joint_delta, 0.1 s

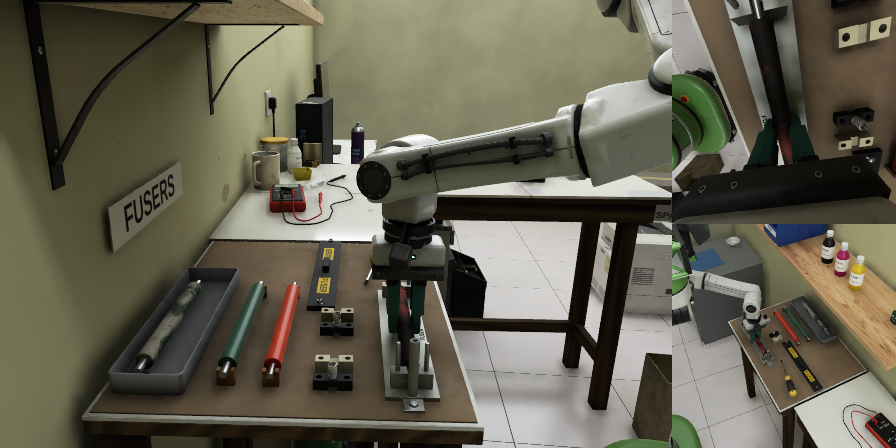R joints -85 71 114 106 -63 -74 59, 652 160 25, 0 0 -100, 100 3 0, 21. Torso joints 423. Base. Camera 698 876 398, 7 -95 -31, -100 -7 0

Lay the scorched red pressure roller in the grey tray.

R500504496505495495499479 B500500500
